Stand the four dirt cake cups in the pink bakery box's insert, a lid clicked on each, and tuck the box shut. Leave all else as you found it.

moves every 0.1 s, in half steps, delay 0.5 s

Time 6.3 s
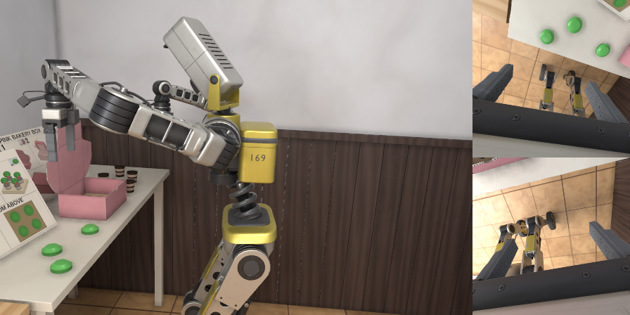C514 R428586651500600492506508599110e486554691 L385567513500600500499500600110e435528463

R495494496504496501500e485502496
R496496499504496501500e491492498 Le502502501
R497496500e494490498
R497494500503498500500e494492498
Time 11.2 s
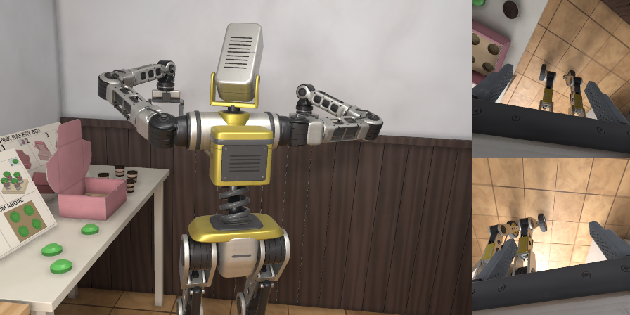C514 R572584653500600500598500521110e624554610 L431567665500600500598500521110e392528606

B556500499
R500500500 B552500500
B543500500
B529500500
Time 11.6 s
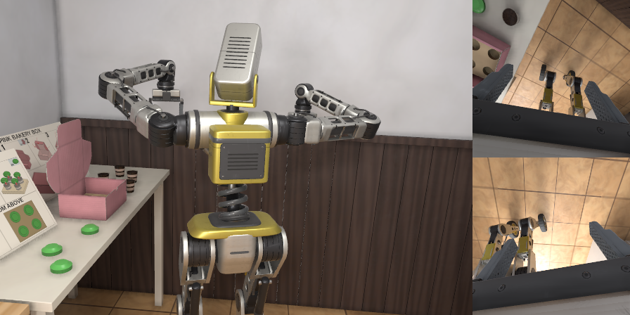C514 R570583664500600500598500521110e621554623 L429567675500600500598500521110e389528619

B513500500
B502500503
B498500509
B499500517
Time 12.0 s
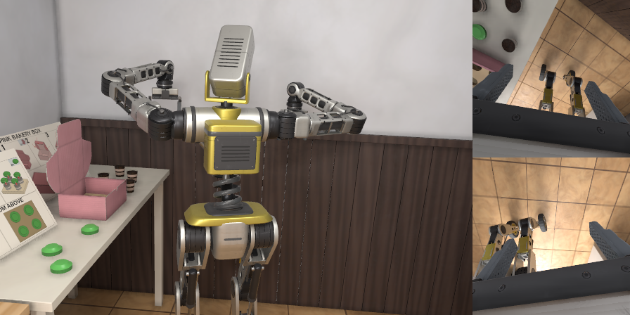C514 R565584687500600500598500521110e616554645 L424567698500600500598500521110e385528641

B500500525
R499500502 L497502500 B500500533
B500500541
L498500499 B501500547
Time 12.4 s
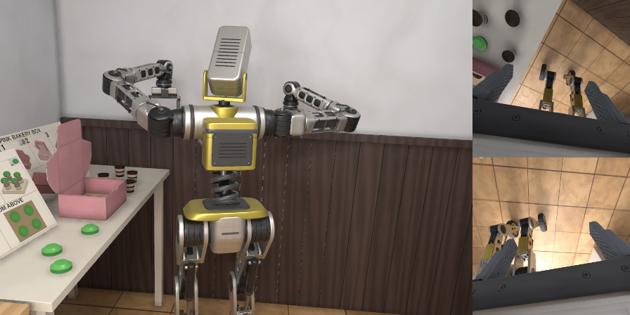C514 R563583692500600500598500521110e615554649 L422567703500600500598500522110e384528643

B501500553
R499500502 B500500559
B500500565
R498500499 L500498497 B500500570
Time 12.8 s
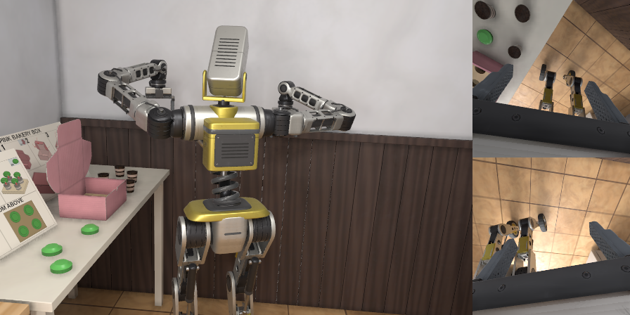C514 R555584698500600500596500530110e609554661 L414567696500600500595500530110e380528632

L498500499 B500500574
B500500577
B500500579
B500500581
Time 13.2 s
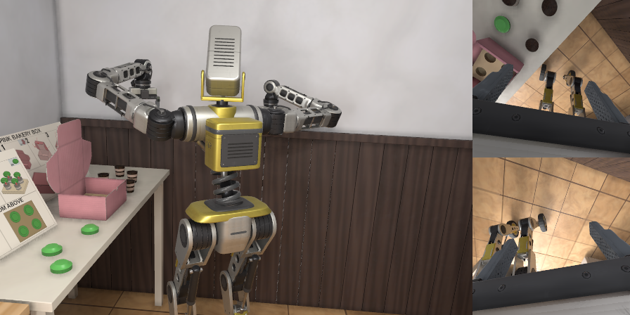C514 R538583707500600500589500545110e596554681 L399567682500600500589500545110e376528612

B500500582
B500500583
B500500583
B500500581
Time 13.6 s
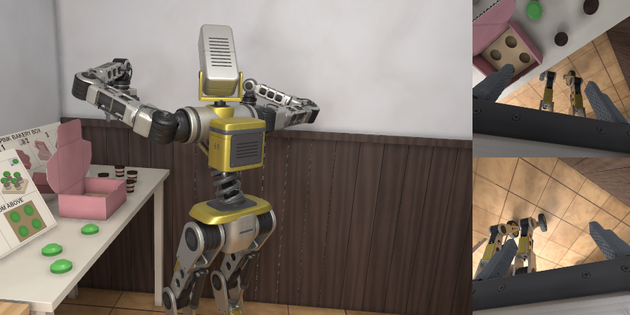C514 R512584714500600500577500564110e575554702 L382567658500600500577500564110e376528584

B500500579
B500500577
B500500573
B500500569
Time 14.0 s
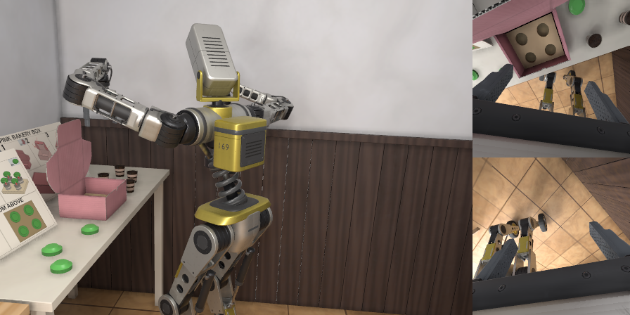C514 R483584715500600500558500581110e546554719 L371567628500600500558500581110e383528555

B500500564
B500500559
B500500553
B500500546
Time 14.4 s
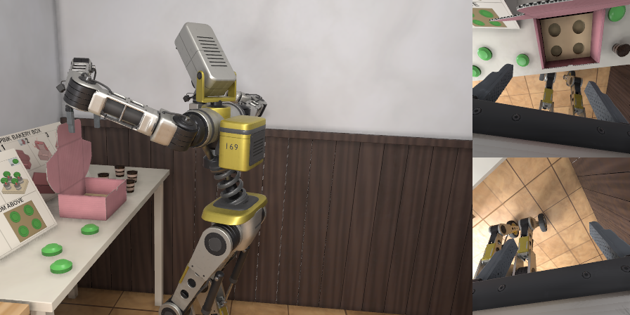C514 R456584709500600500537500593110e517554728 L368567598500600500537500593110e397528531

L500500503 B500500539
R502500501 B500500532
B500500525
B500500517
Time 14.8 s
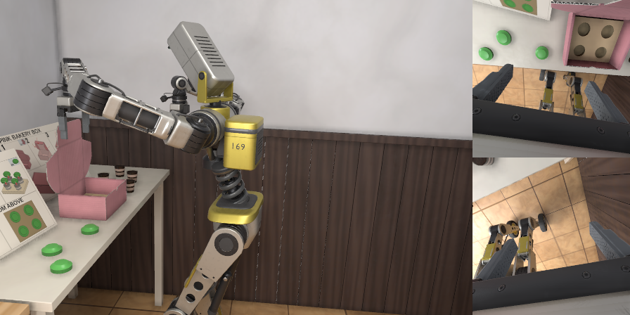C514 R436584700500600500519500598110e493554730 L370567575500600500519500598110e411528514

R502500501 L499500502 B500500509
hold
hold
hold
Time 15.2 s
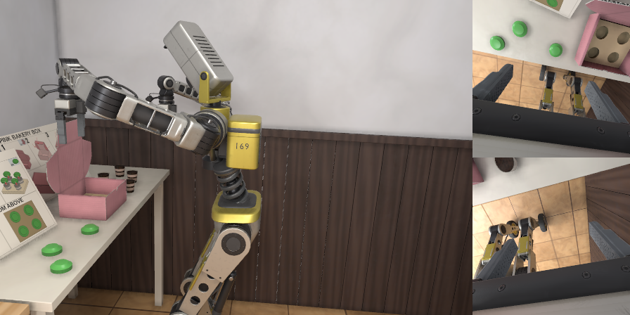C514 R425584693500600500508500600110e480554730 L374567561500600500508500600110e420528506

hold
R474518517500500503496
R449538536501500506491
R434550545501498506500
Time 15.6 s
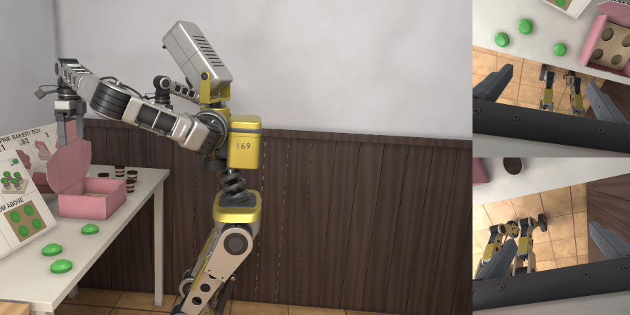C514 R423584692500600500506500600110e478554730 L374567559500600500505500600110e421528506

R430552546499498507494
R429552548501500508500
R427554550501500508495
R425554550501498508500
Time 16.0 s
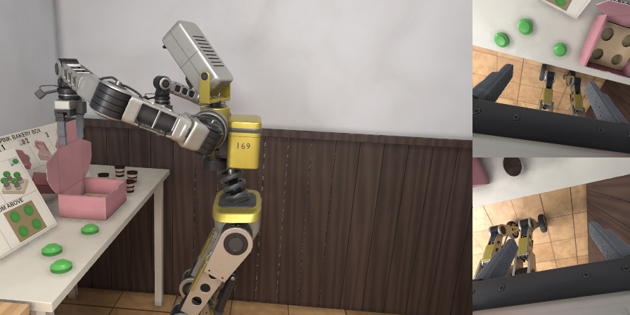C514 R419586694499600500506500600101e478554730 L374567559500600500506500600110e421528506

R426554551503498510495
R427552550503500510500
R427552547501500508495
R426554548501498508500
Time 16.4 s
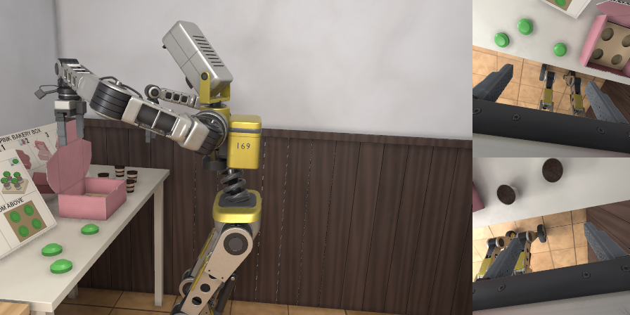C514 R404597704494600500505500600090e473556729 L374567559500600500506500600110e421528506

R427554550501498508495e451510484
R427552550500500510500
R427548547501500511497
R440544540
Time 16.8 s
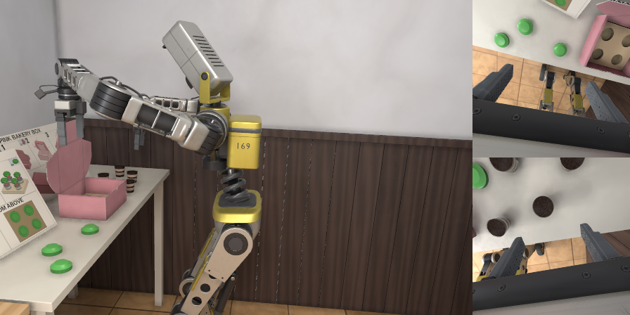C514 R388609714488599500504500600080e464560727 L374567559500600500506500600110e421528506

R454532530501500506500
R474518517502500504500
hold
hold
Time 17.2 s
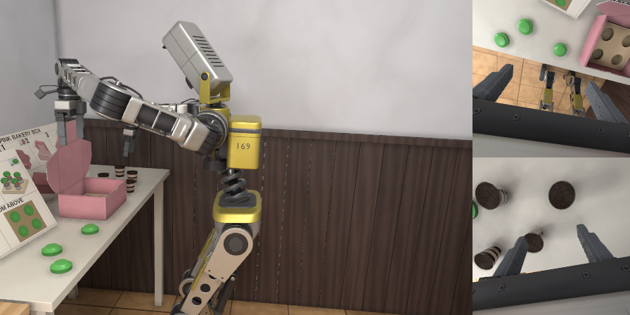C514 R372620725483598500504501600072e452563722 L374567559500600500505500600110e421528506

hold
R497520500
R494540501
R493544499
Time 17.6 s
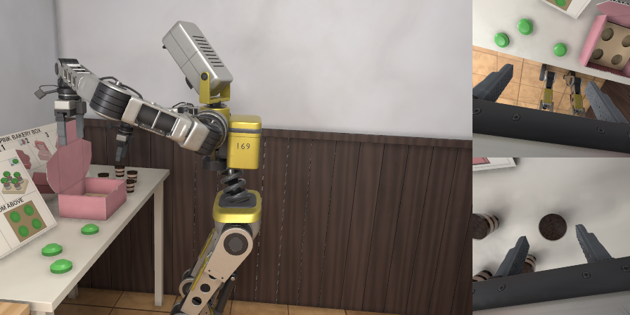C514 R364626730480598501503500600072e446565719 L374567559500600500506500600110e421528506

R494538501
R496536499
R496532499
R497520500
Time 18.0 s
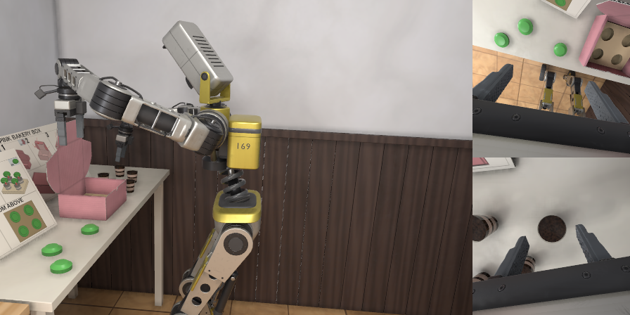C514 R364629730480598501503500600072e446567718 L374567559500600500506500600110e421528506

hold
hold
R500500500500500500472
hold
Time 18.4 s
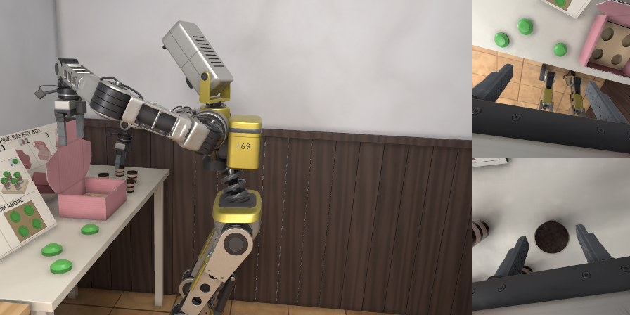C514 R363637730480598501503500600072e443570716 L374567559500600500506500600110e421528506

hold
hold
hold
hold
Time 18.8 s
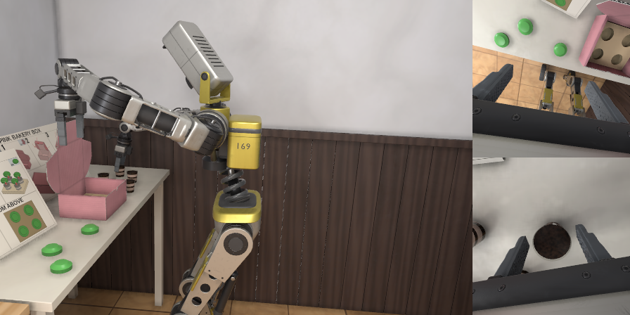C514 R363639730480598501503500600072e443571716 L374567559500600500506500600110e421528506

R499464494500500500490
R499428482
R498422455
R496436428
R494450411500502500500e500478503
R495458407e494482498
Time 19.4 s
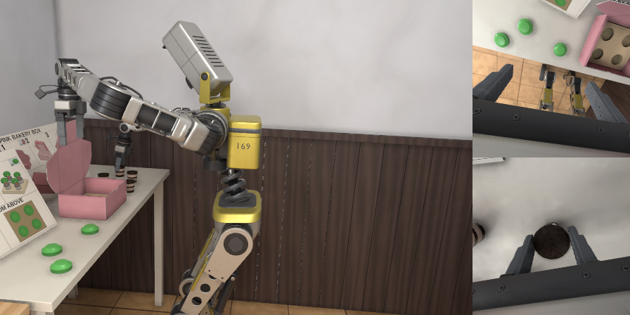C514 R363639730480598501503500600050e444570717 L374567559500600500506500600110e421528506

R496462402498502499500e486488492
R494466401e476490486
R494472398500502500500e471492482
R494478398e471496479
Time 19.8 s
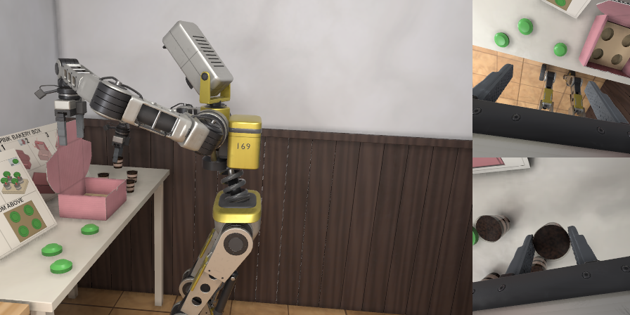C514 R362623718479598501503500600050e445564718 L374567559500600500506500600110e421528506

R494486395e467498474
R494492395497502500500e459500468
R494500395e456500462
R494502395500502500500
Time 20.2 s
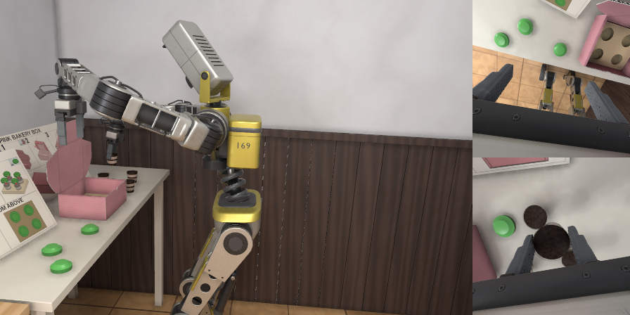C514 R361615697480598501505500600050e441562716 L374567559500600500506500600110e421528506

R494500395
R495502397
R495502397
R494502398498502499500
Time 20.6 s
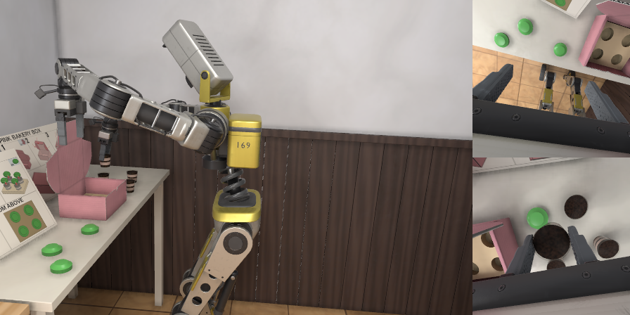C514 R360613674479598501507500600050e433562709 L374567559500600500505500600110e421528506

R494502414e465496444
R495502435499502502500
R497500465
hold
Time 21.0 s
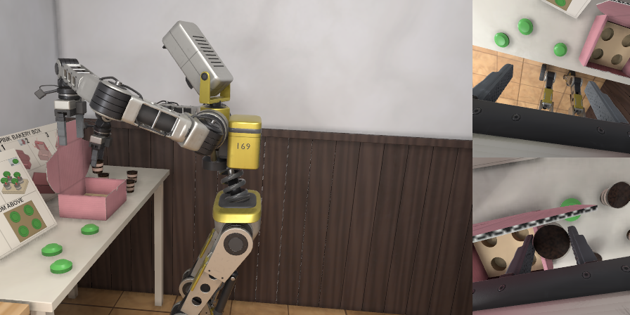C514 R359613652479598502507500600050e423563697 L374567559500600500506500600110e421528506

hold
hold
R503528500501500498504
R503558500
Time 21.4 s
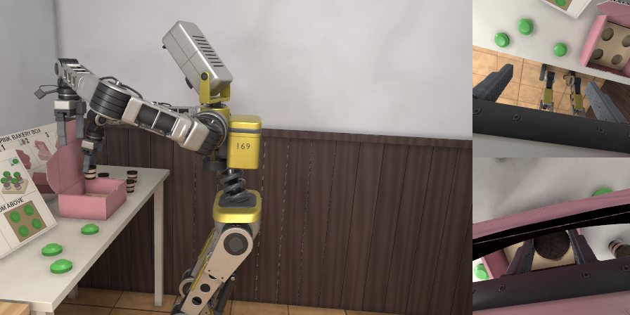C514 R358614635479598502509500600050e417563688 L374567559500600500506500600110e421528506

R502572501
R499568502
R500560500
R498552499
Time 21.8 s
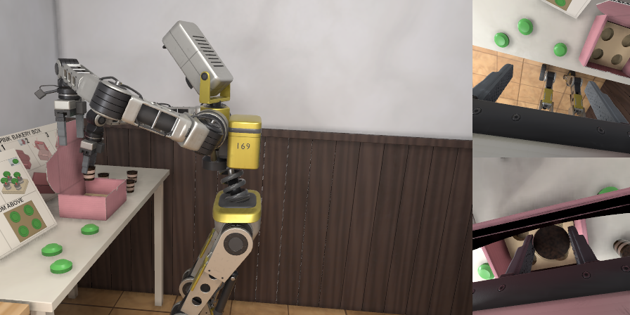C514 R358614634479598501509501600050e417564688 L374567559500600500506500600110e421528506

R494542501
R494532501
R497516500
R497504500500500500513
